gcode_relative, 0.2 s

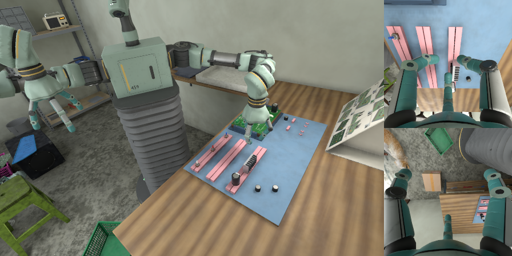R 354 -281 318, 0 0 -100, 0 100 0, 142, tips 0 -82 147, 71 41 147, -71 41 147. L 482 363 119, -1 0 -100, 44 90 0, 41, tips 0 29 146, 25 -14 146, -25 -14 147. Base. Camera 996 19 624, -79 16 -59, 28 95 -12

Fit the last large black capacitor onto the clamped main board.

T1 G91 G1 X0.0 Y-0.4 Z-0.1
T2 G91 G1 X33.1 Y-39.3 Z0.1 A0.0 B-0.1 C-0.2 S41.1
